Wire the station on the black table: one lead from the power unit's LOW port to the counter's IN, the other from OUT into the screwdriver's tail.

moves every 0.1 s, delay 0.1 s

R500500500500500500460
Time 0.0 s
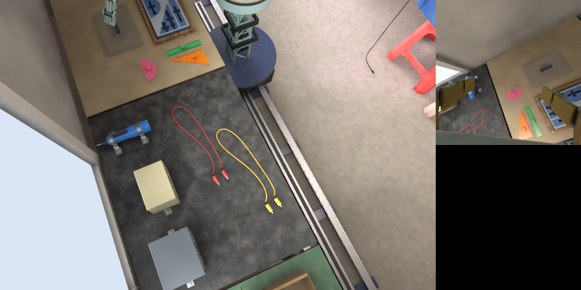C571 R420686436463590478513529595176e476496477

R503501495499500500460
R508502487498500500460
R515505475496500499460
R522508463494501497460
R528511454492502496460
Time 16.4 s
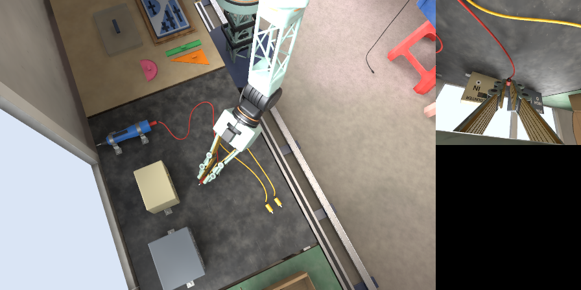C571 R488742309444564448568499426013e535573382

R493503495500523501500
R486505493500521501500
R480506490500518501500
R479505490500511501500
R483503492500504500500
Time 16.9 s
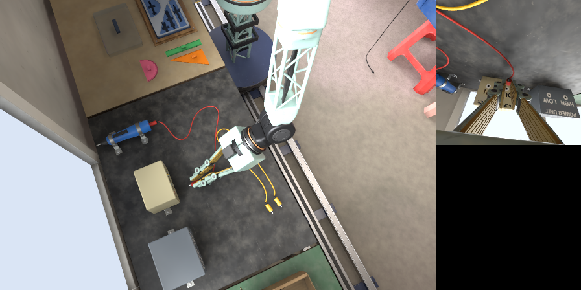C571 R480745305429564471539501408013e539583378

R490501496499500500500
R496500499
hold
hold
R494500496
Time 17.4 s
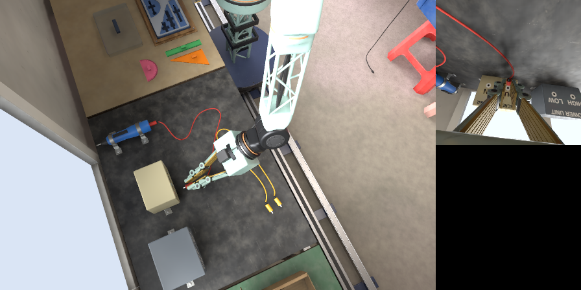C571 R477745304429564470539500408013e537583378

R488500492
R485500492
R487499494
R490499495
R492500496
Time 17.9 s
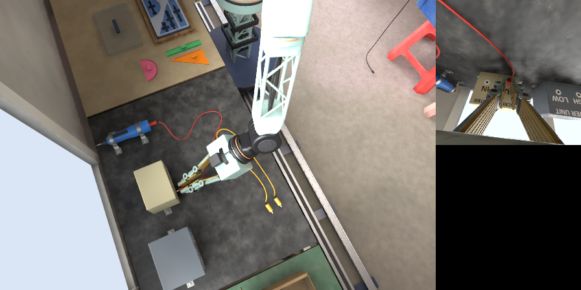C571 R471744300429564470539500408013e532584378

R492500497
R491500496
R490500495
R490500495
R491501496
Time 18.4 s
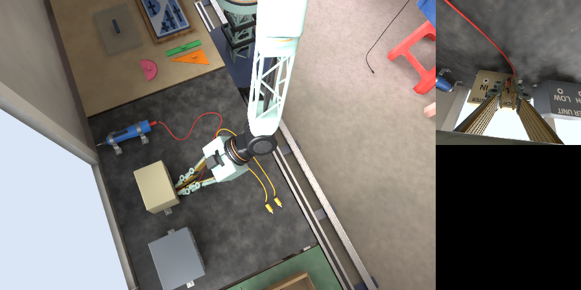C571 R468745299430565471539501408013e529585378

hold
hold
R496500498
R498500499
R500500500
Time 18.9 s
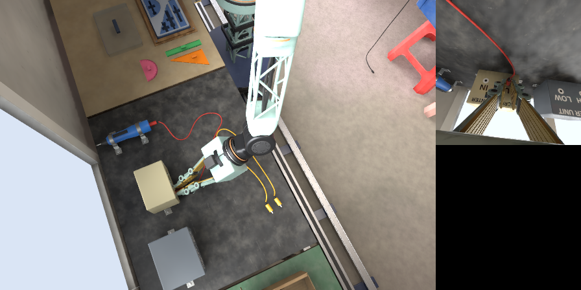C571 R468745299430565470539500408013e529584378

R501500501
R501500501
hold
hold
R500500501500500500513
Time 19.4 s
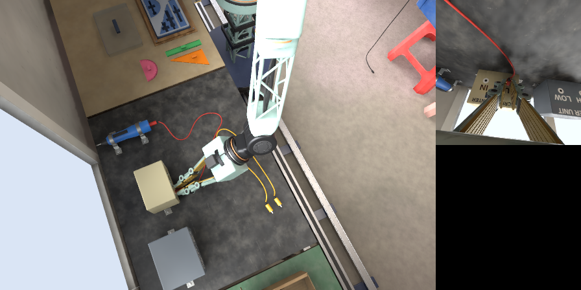C571 R468745299429564470539500408013e530585377

hold
hold
hold
hold
hold
R508493503
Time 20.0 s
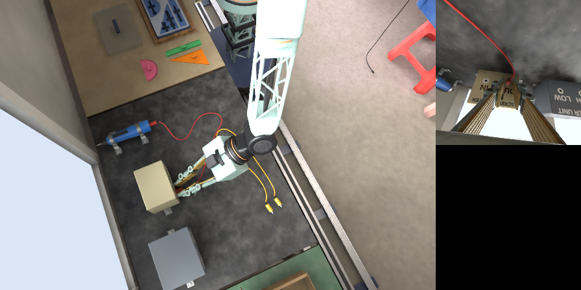C571 R469745299429564469539500408026e530585378

R517486507
R530479508500494500500
R537480506501488500500
R537487502501482500500
R532496496500478500500
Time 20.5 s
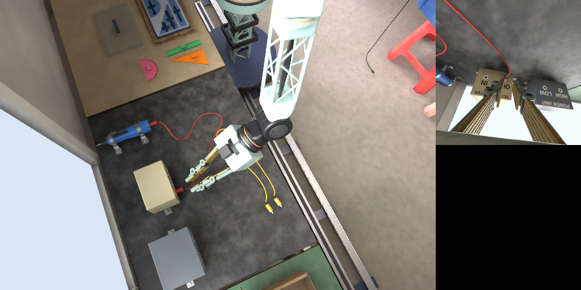C571 R484736302435563458554500416026e538573382

R528502493500476500500
R529502493500475499500
R529503493500475499500
R528504493500475498500
R530504493500474498500
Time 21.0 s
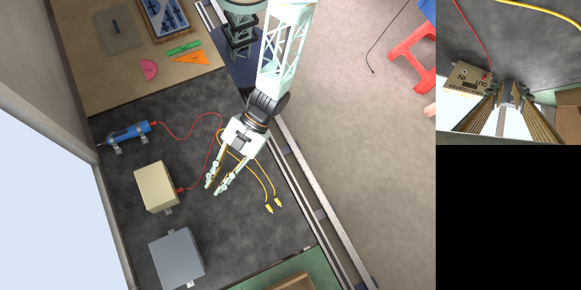C571 R499737298458563435584501446026e535570384

R530504493500472498500
R531505493500471498500
R530505493500471498500
R531505493500471498500
R531506493500471498500
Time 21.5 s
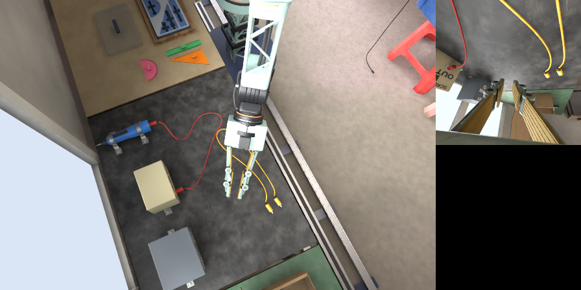C571 R514739295488564424599502487026e527570384

R530507493500471497500
R530507494500471497500
R528506494500472497500
R528506495500472497500
R524506495501475498500
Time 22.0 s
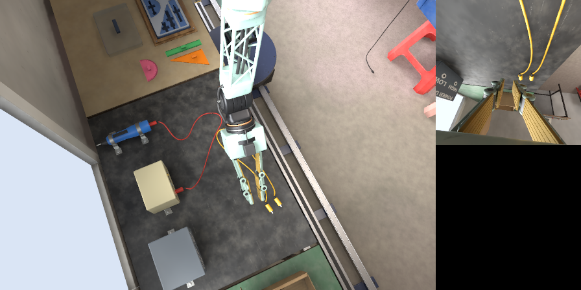C571 R531742292525564427594502533026e515574383

R518505497501480498500
R511503498500487498500
R504502499500493498500
hold
hold
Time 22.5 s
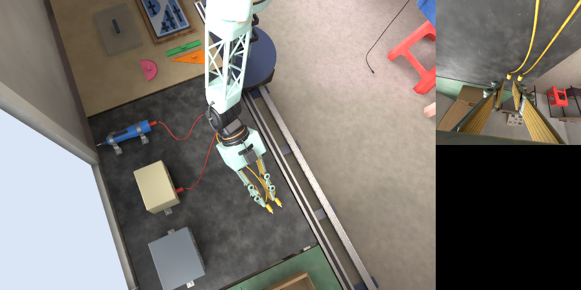C571 R538744290543564436583500556026e508578382

hold
hold
R503505495
R507510491499501500500
R508515490
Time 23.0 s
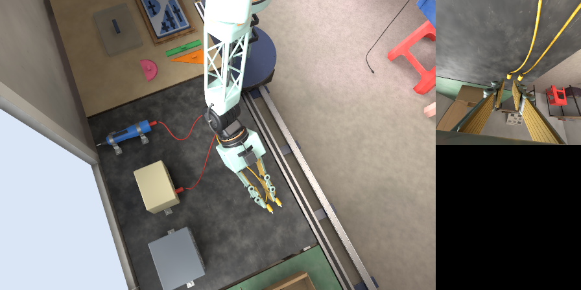C571 R539746288543564436583500556026e509581381

R506516493500501500500
R503514495500501500500
R502511497
R500506499
hold
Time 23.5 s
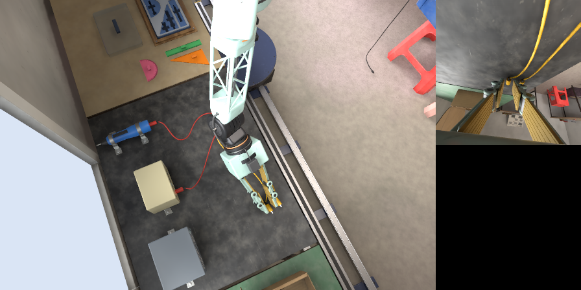C571 R541753286542564436584500555026e511587379

hold
hold
hold
R500500500500500500474
hold
hold
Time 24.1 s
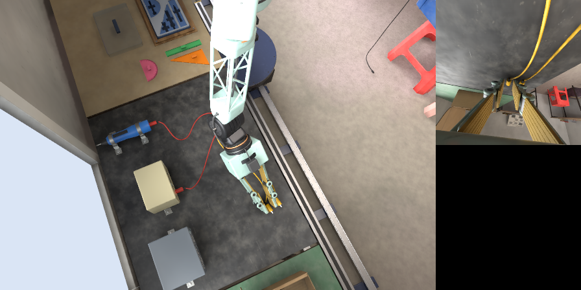C571 R541753286542564436584500555017e511587378

hold
hold
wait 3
R500490500
R498480501500502500500
R490475506501508500500
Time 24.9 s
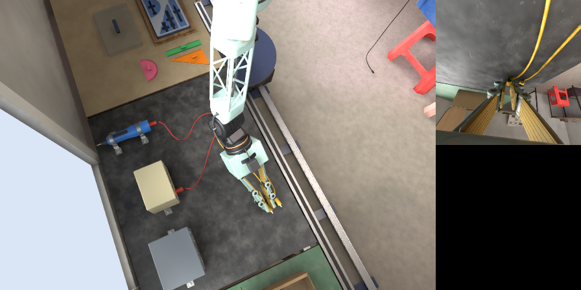C571 R540750286542563435584500554013e511584380

R481477511500515500500
R475485514500521500500
R471493516500524501500
R469500517500526502500
R467499518500527502500
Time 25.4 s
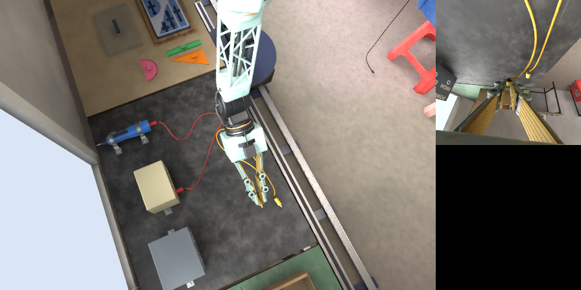C571 R529742293521563425597498526013e516573383

R466499519501529502500
R464500520501531502500
R464501521501532503500
R463501522501533503500
R463502522501533503500
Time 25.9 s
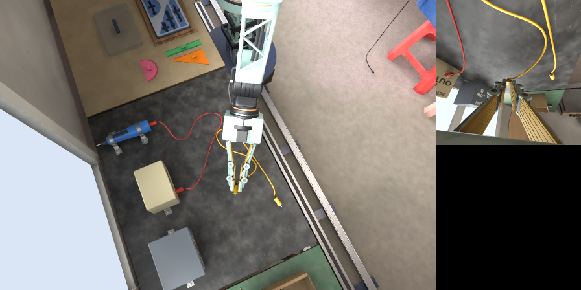C571 R510741303483564425597497476013e527570384

R462502522501533503500
R463503522501533503500
R464504522502533503500
R465505522502532503500
R465505521502531503500
